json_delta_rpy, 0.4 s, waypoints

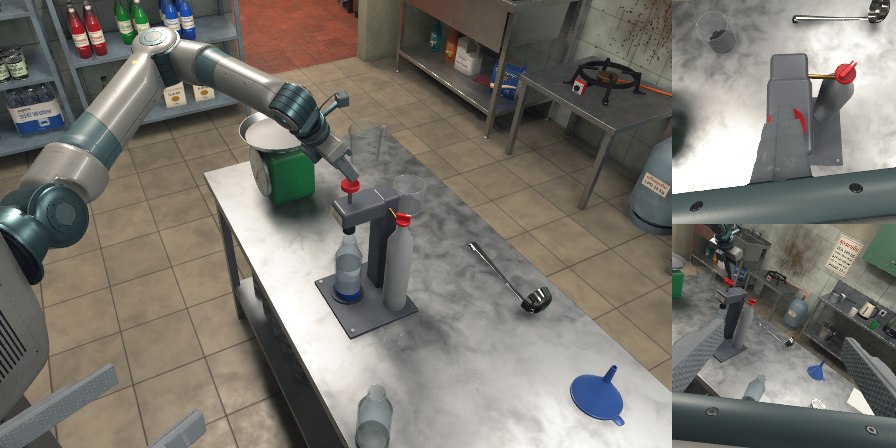R 485 -41 643, 29 93 -21, 94 -24 26, 128. L 479 693 410, 34 43 -84, 79 -61 0, 0. Camera 746 -238 1112, -23 71 -66, 95 31 0

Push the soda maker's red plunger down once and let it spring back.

{"right": {"position": {"x": -0.3, "y": -0.2, "z": 0.1}, "rotation": {"roll": 0.0, "pitch": -0.1, "yaw": 0.0}}, "left": {"position": {"x": -0.3, "y": -0.3, "z": -37.8}, "rotation": {"roll": 0.0, "pitch": 0.1, "yaw": -0.5}}}
